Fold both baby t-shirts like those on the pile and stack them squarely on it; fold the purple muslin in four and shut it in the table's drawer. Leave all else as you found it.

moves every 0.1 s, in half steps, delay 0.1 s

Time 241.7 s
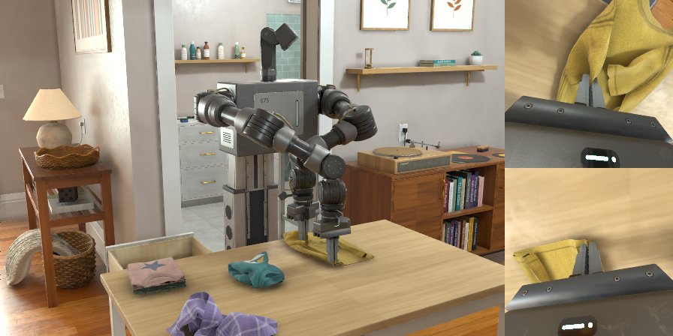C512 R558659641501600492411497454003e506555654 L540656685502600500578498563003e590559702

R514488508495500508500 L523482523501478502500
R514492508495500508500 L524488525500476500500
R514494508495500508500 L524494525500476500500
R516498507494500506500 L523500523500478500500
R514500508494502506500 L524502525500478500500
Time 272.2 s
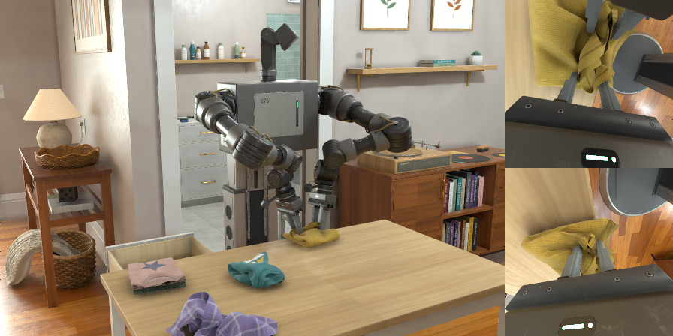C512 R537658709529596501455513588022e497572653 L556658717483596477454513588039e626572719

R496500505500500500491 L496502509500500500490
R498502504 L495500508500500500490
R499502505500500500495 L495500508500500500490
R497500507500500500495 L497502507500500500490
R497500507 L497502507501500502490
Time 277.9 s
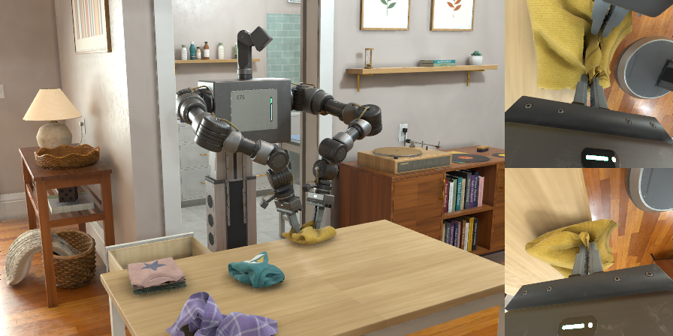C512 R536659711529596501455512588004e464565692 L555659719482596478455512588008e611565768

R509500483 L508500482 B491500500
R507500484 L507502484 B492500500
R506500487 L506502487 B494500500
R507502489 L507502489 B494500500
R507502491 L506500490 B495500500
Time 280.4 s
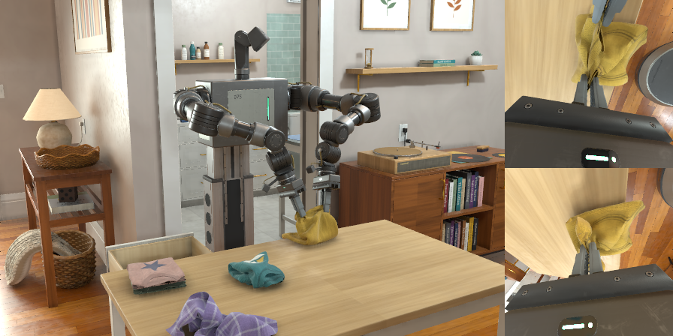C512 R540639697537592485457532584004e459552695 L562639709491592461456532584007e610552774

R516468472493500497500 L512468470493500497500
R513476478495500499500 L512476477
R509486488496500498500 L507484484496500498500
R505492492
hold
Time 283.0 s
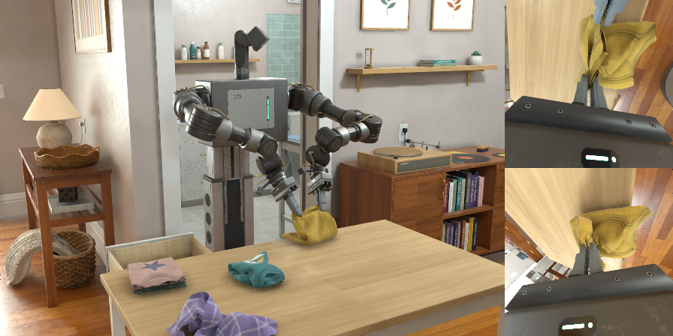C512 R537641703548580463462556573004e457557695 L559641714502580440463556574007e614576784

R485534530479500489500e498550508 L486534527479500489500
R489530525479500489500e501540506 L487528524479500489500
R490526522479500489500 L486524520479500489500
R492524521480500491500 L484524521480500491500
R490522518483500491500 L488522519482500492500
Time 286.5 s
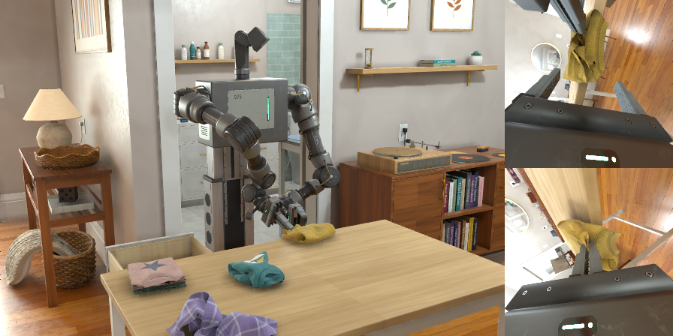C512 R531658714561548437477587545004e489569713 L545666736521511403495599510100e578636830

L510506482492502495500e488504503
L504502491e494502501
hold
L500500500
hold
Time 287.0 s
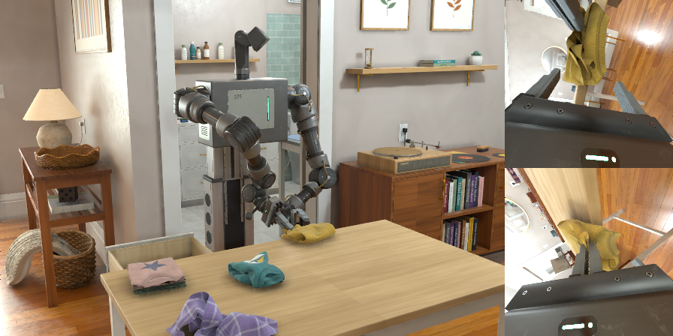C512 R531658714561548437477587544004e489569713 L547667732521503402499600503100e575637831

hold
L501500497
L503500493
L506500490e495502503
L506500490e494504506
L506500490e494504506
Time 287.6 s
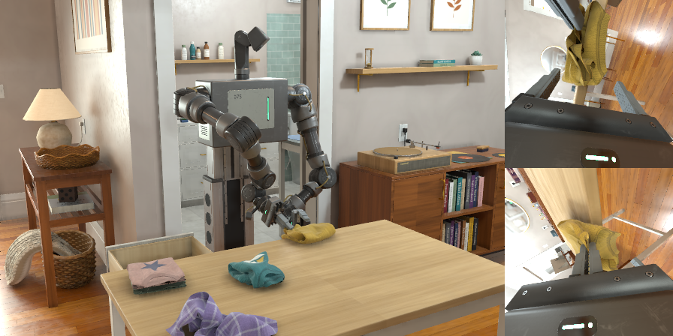C512 R531658714561548437477587545004e489569713 L548667731521503402499600503100e575637831

L506498490
L506498490
L507500489
L506500487
L504500488
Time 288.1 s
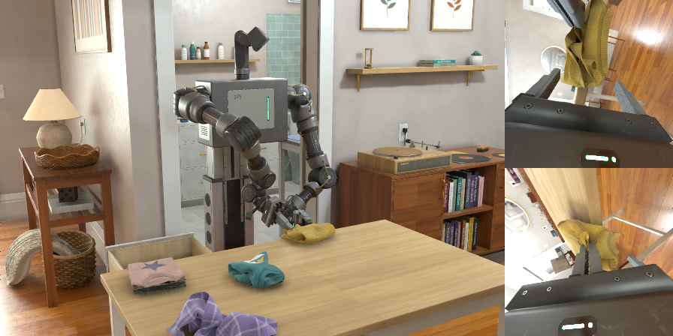C512 R531658714561548437477587545004e489569713 L550667728521504402499600503100e575637831

L506500490
L506500490
L506500490498498501500
L504500488
L504500491
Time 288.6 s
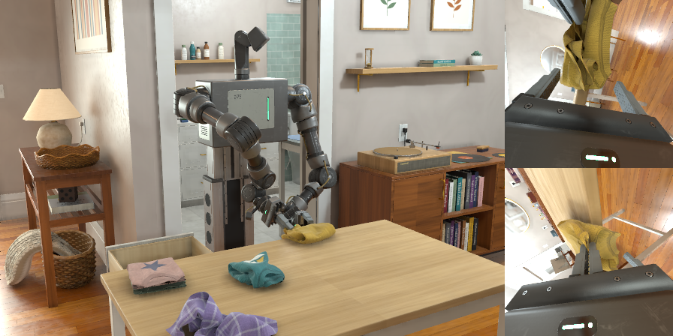C512 R531658714561548437477587544004e489569713 L551667725521503402498600503100e575636829

L503500493
hold
hold
hold
hold
L498496501502500499493
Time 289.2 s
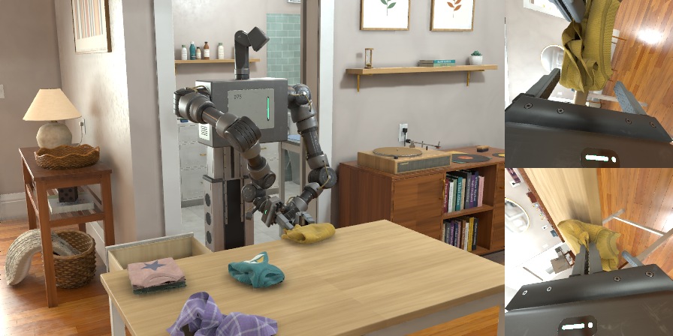C512 R531658714561548437477587544004e489569713 L552668724522503402498600502100e575636828

L499492503502502499486
L499490503
L499490503500500500491
L498490501
L498490501500500500490
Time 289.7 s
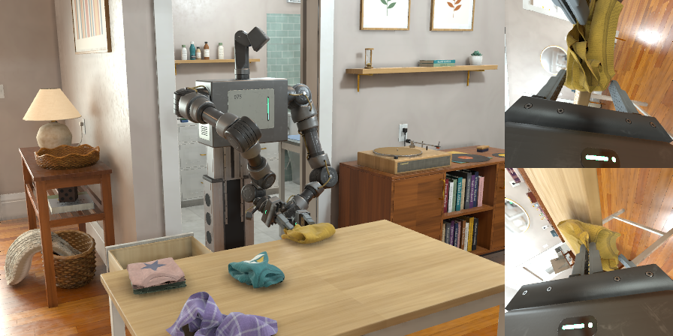C512 R531658714561548437477587544004e489569713 L551666724521504402498600503080e576636829

L500492500500502500490
L500492500500502500494
L500490500500500500500
L500488500500500500492
L500488500
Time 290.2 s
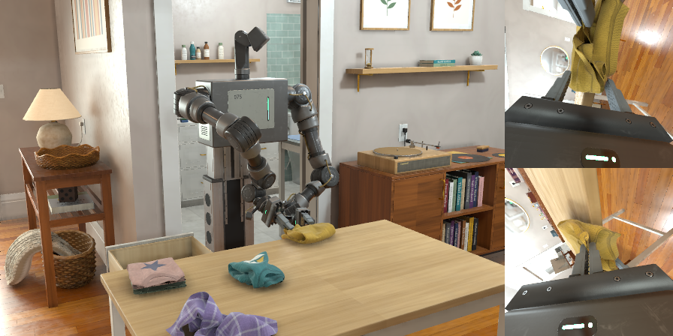C512 R531658714561548437477587544004e489569713 L551664725521504402498600504057e578636829

L500490500500500500493
L500492500
hold
hold
hold
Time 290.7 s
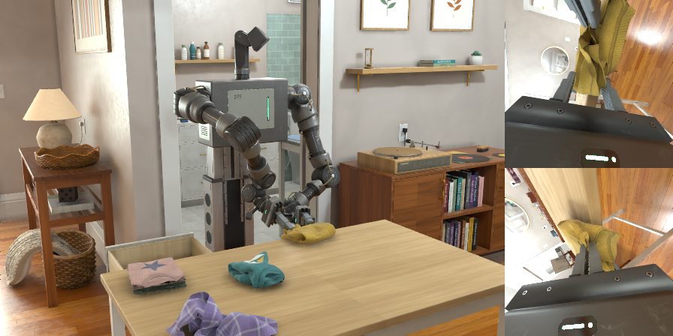C512 R531658714561548437477587544004e489569713 L551662725521504402498600504049e579635829

L498498501500500500493
hold
L500498500
hold
L500498500500500500494
L500498500
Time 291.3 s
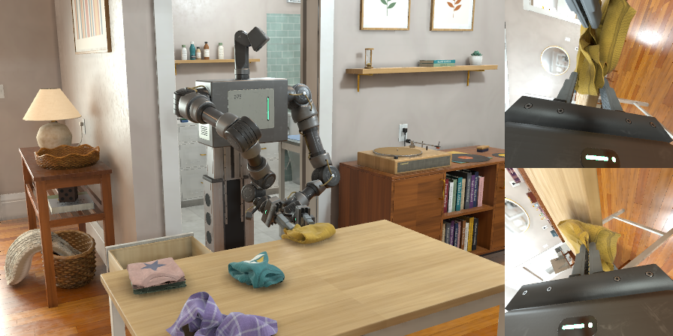C512 R531658714561548437477587544004e489569713 L551661725521504402498600504042e579635829

hold
hold
L500500500500500500493
hold
hold
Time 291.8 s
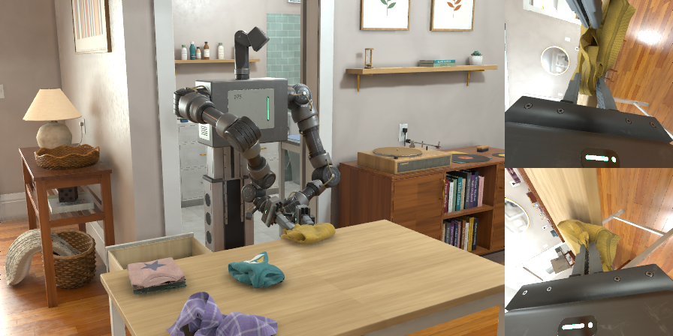C512 R531658714561548437477587545004e489569713 L551661724521504402498600504029e579635829

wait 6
L498498504
L497498507
L496498509
L494498510
L494498510
L494498510
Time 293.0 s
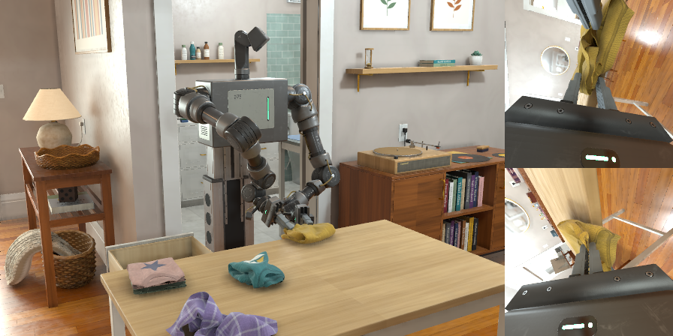C512 R531658714561548437477587545004e489569713 L551661726521504402498600504029e579635830

L494498510498498501500
L496498509
L497498507
hold
hold
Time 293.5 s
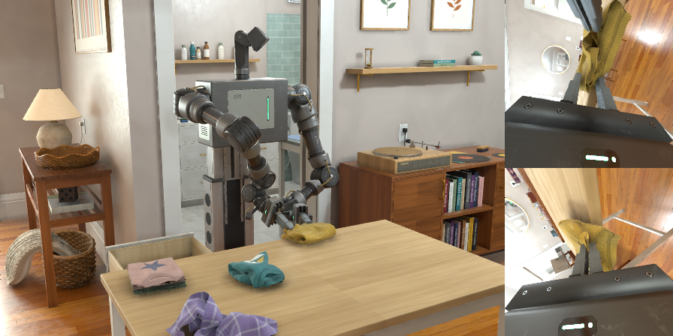C512 R531658714561548437477587544004e489569713 L550660728522503402498600503029e578636831

hold
L500502500499502498490
L498502501499502498490
L498502501500500500490
L498500501500500500490
L500500500500500500490
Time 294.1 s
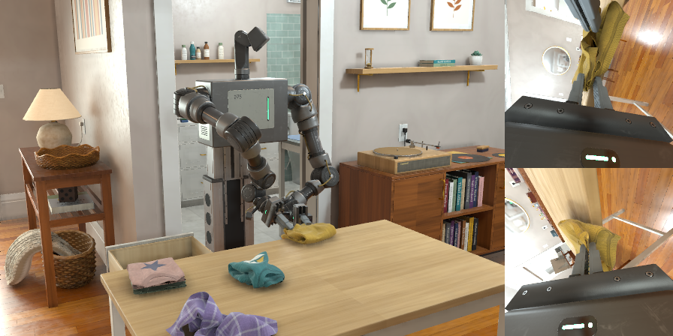C512 R531658714561548437477587545004e489569713 L549661728521503402499600503019e578636832

L500500500500500500495
L500500500500500500495
hold
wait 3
R495496499497500499521
R488492503493500497533
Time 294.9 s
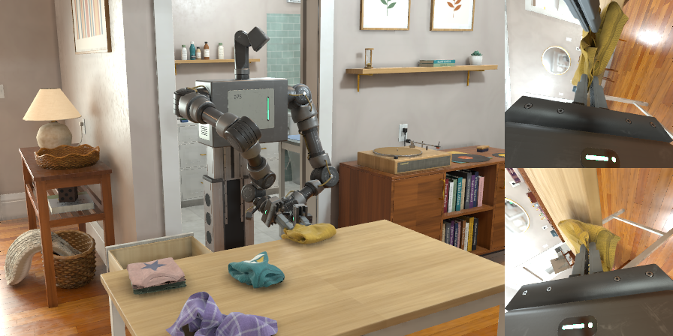C512 R531658714561548437477587544004e489569713 L549661728521503402499600503007e578636832

R480494514490500494500
R476496530486500492535
R474498546483500491500
R473502553480500491537
R478516548479500489500
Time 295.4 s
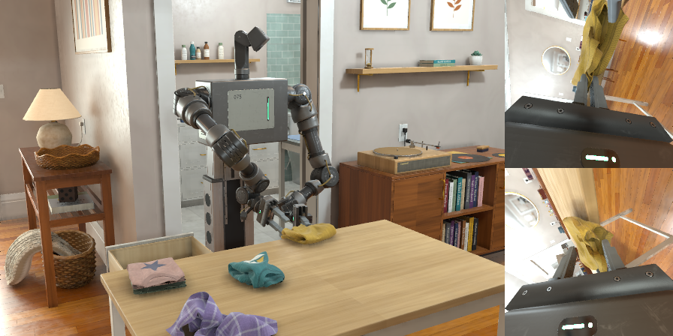C512 R526657720563539433482592535055e478581710 L549661728521503402499600503007e578636832

R483530538477498488528
R496536516479498489500
R503532498483500491500
R508522486490500494500
R508512482
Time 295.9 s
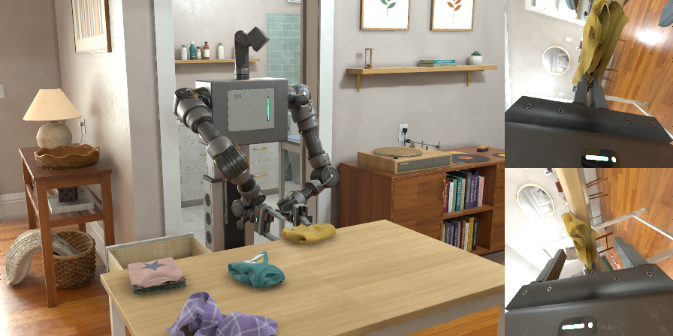C512 R524664725566522428490597520090e478596719 L549661728521503402498600503007e578636832

R506504487499500498500
hold
hold
hold
R501498497
R503498493
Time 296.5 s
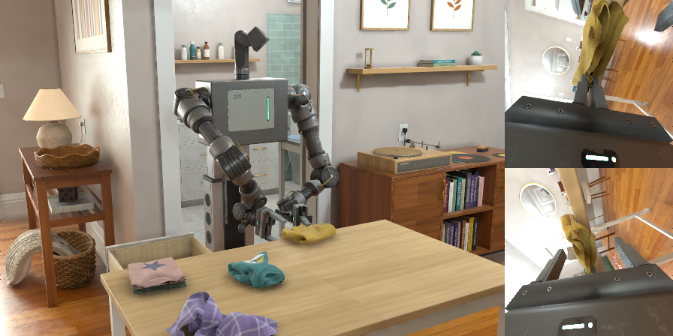C512 R525664723566520428491598519090e480596720 L549661728521503402499600503007e578636832

R504498491
R506500490
R504498488
R504498488
R504498488
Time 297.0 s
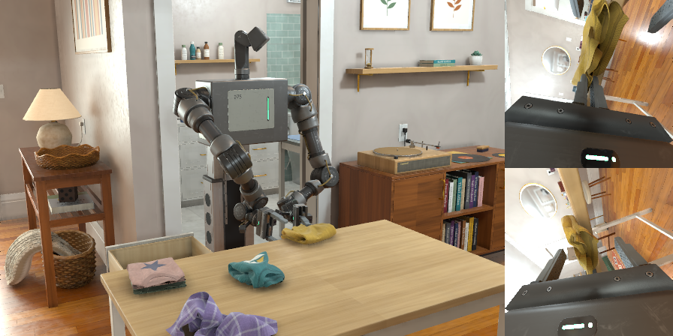C512 R526664721566520428491598519090e481594720 L549661728521503402499600503007e578636832

R506498490
R504496488
R504498488
R504498488
R504498491
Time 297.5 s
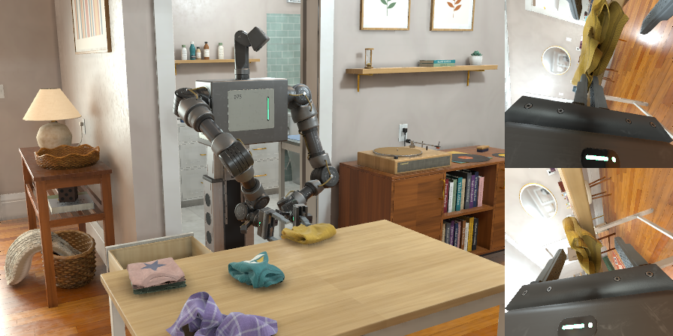C512 R528664718566520428491598519090e483592720 L549661728521503402499600503007e578636832

R503498489e496500498
R504498488
R504498488
R504498488
R504498488
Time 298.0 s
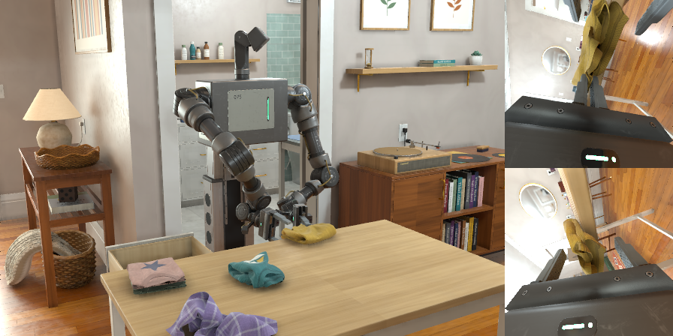C512 R529663715566520428491598519090e483591719 L549661728521503402498600503007e578636832

R506498490
R506498490e501500502
R504498491e498502501
R503498493
hold
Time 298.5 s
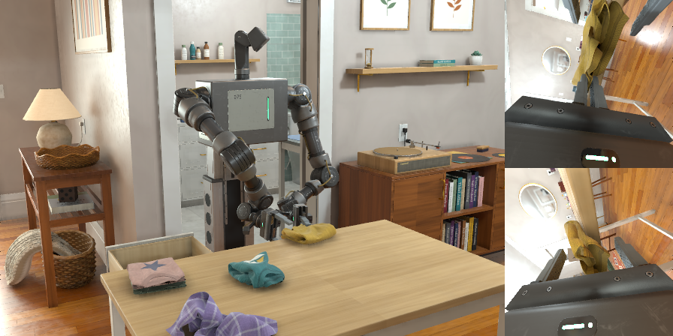C512 R530663712566520428491598519090e484590719 L549661728521503402499600503007e578636832

hold
hold
R498500501498500501490
R498498501499500503480
R498498501
R498496501500500500471
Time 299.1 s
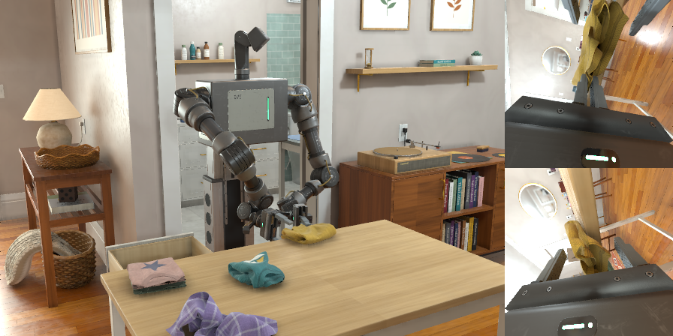C512 R530662712566521428490598518082e484590719 L549661728521503402499600503007e578636832

hold
R499498503500500500489
R499496503
R498496504500500500490
R498496504
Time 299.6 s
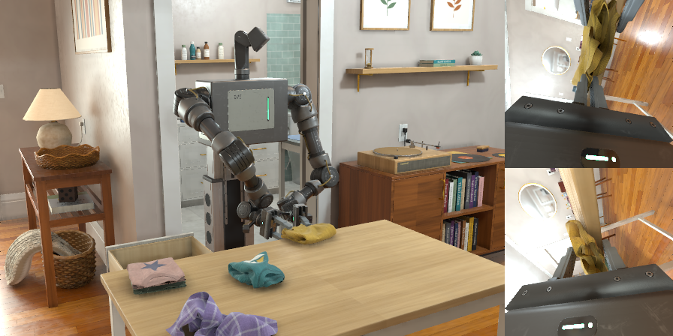C512 R530662713566521428490598518043e483590719 L549661728521503402498600503007e578636832

R498496504500500500490
R499496503
R499496503500500500490
R499498503
R498498504500500500490
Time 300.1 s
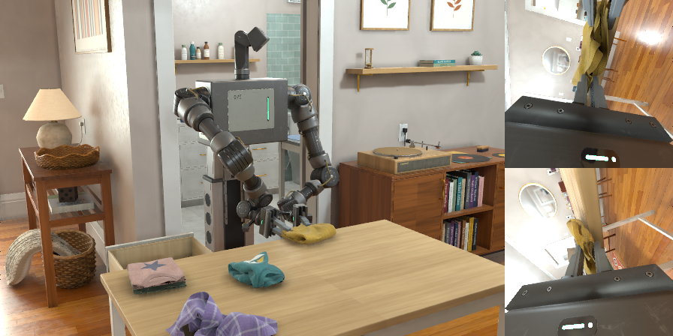C512 R529661714566521428490598518020e482590718 L549661728521503402499600503007e578636832

hold
R498498504
hold
R498500501500500500495
R500500500500500500495
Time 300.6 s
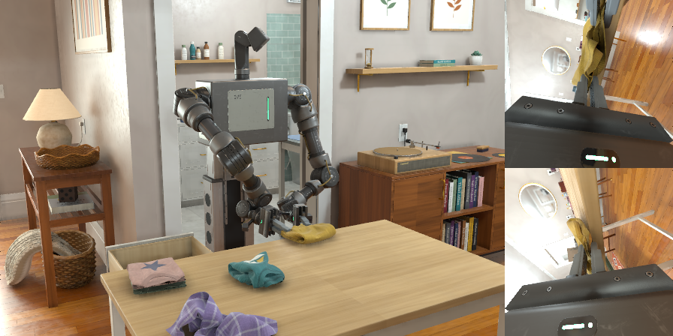C512 R529661714566521428489598518006e481591717 L549661728521503402499600503007e578636832

hold
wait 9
R500494500502500499500 L500492500503500501500
R500486500504500500500 L500486500507500503500e518492494
R499474498508500502500 L502474499513500506500
R498464497513500506500 L503464498518500508500
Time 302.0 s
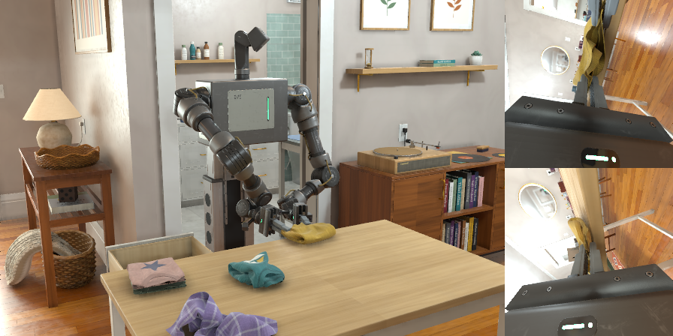C512 R529659714566521428490598520006e481590717 L549659728521505402498600505007e579636831

R500456496516500507500 L506454494523500512500
R500454493517500509500 L506452494527500514500
R502456492520500509500 L506454494530500515500
R504458491522500510500 L507458491529500513500
R506462490522500510500 L507462489529500513500
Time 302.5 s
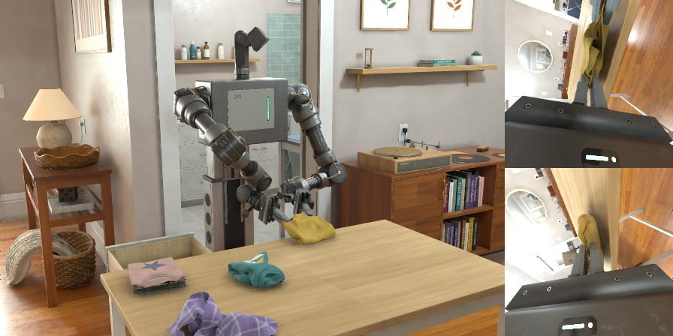C512 R529650713564535432484593532006e476578708 L550649727519526406488596524007e586632829

R507464489522500510500 L506464487528500516500e518482459
R509466488523500512500 L507466484528500516500
R509470488522500513500 L509470483530500515500
R508476486519500512500 L507476484527502514500
R506480487518500510500 L507480484523500512500e521484488
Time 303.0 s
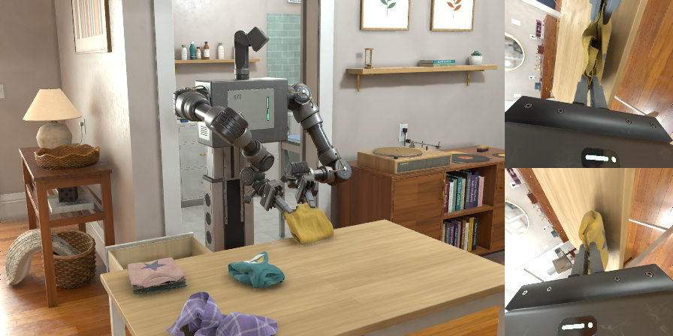C512 R530641710560553440476584549006e480556704 L552641724514550415476585546007e591628820

R506484490514500508500 L506488490517500509500e499504510
R501490495510500506500 L503492493512500504500e478520522
Re487486494 Le482518520
R499498498
L498502501501500502500
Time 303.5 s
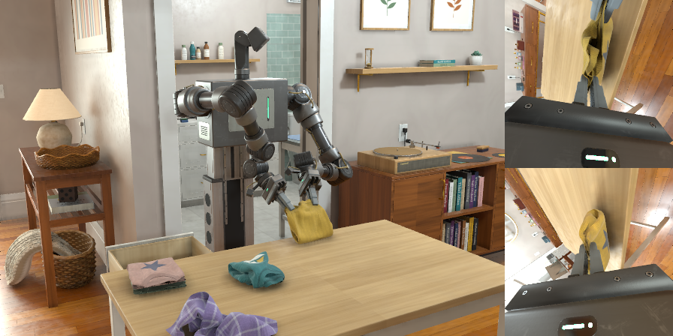C512 R531638708557562446471577557006e484538708 L554638721511562422472577557007e591628821

hold
R501500502
hold
hold
hold
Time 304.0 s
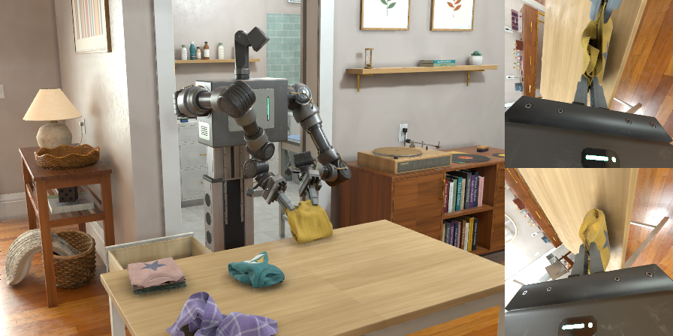C512 R532638708557562446471577557006e485538708 L554638721511562422471577557007e589629821

Le524484490
L498498501e550466482
L500498500e563454477
Le557456478
Le548458479
